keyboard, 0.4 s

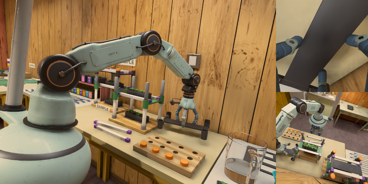R 297 340 930, 0 100 1, 44 0 90, 83, tips 0 -44 147, 44 27 147, -45 27 146. Base. Camera 401, 1 19 98, 100 -8 0

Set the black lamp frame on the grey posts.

> d1 r99 s1 x15
